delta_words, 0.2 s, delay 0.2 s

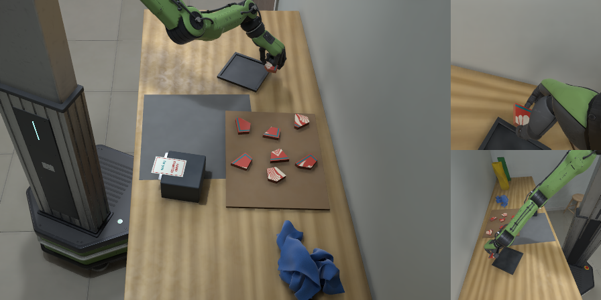R 229 1173 1376, 7 100 2, 90 -6 -44, 24, tips 14 19 125, 15 73 125, 6 44 68, -10 41 60. Base. Camera 1231, 4 77 64, 100 -6 0

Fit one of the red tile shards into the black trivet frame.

R left 32 up 16 near 1 cw 7 close 15t500505499i501496500m500500500r500500500
